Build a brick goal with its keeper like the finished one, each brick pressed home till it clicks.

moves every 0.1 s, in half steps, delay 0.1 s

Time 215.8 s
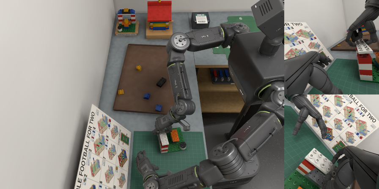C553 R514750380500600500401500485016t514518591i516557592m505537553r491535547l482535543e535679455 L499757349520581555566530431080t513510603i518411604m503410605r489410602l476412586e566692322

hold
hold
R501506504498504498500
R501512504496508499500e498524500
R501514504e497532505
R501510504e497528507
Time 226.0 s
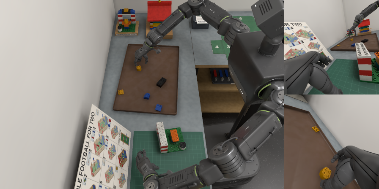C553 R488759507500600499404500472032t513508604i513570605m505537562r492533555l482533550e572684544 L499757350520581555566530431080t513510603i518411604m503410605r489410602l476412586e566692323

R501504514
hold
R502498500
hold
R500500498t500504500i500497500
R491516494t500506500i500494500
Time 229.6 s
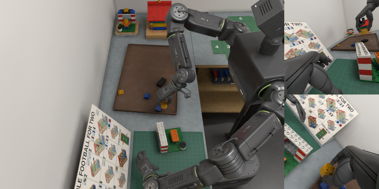C553 R519740412500600500401500483016t513519604i512558605m505538553r492535547l482535543e536662484 L499757349520581555566530431080t513510603i518411604m503410605r489410602l476412586e566692322

R544528382498504500500
R542538391e500568396
R538546408498502500500e496600423
R526550441498502500500e494606454
R514546470e494590483
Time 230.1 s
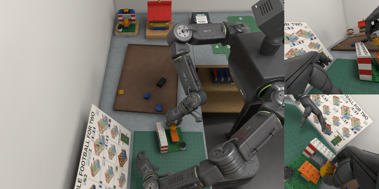C553 R529749384500600501401500486016t513519604i512558605m505538553r492535547l482535543e536675454 L499757349520581555566530431080t513510603i518411604m503410605r489410602l476412586e566691323

R505532493
hold
hold
hold
hold
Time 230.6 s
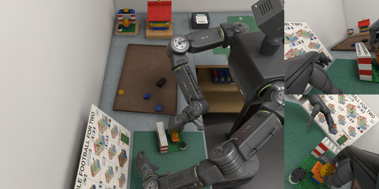C553 R530754382500600500401500486016t513519604i512558605m505538553r492535547l482535543e535682454 L499757349520581555566530431080t513510603i518411604m503410605r489410602l476412586e566691323

R500500502500498500500
R503502503500496502500e497516507
R503504503
R503506503
R500504502498500500500
R500504502
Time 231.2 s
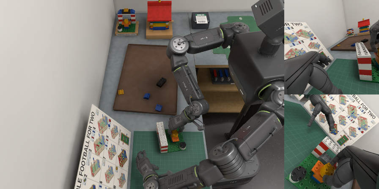C553 R530755382499600500401499485016t513519604i512558605m505538553r492535547l482535543e535684455 L499757349520581555566530431080t513510603i518411604m503410605r489410602l476412586e566692323

hold
hold
Rt501516496i503484495r499501500
R502504502t502526492i505475491m500500501
R502508502t502529489i505472488
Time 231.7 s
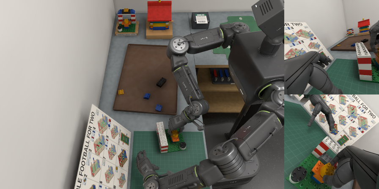C553 R530755382499600500401499485016t513519604i515558605m505538553r491536547l482535543e535684455 L499757349520581555566530431080t513510603i518411604m503410605r489410602l476412586e566692323

R502514502t502530489i502471487
R502518502m500500499
R501522504t504529489
hold
hold
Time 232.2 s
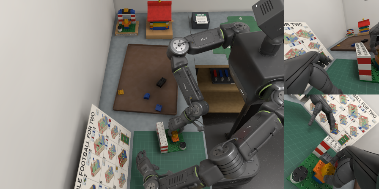C553 R530756382499600499401499485015t512520604i514558605m505538552r491536547l482535543e535685455 L500757349520581555566530431080t513510603i518411604m503410605r489410602l476412586e566692323

hold
R501508504t503523493i502478492
R501500504t501508498i500492498
R501498504t500499500i500501500
R501496504t500499500i500501500
R501490504t500499500i500502500
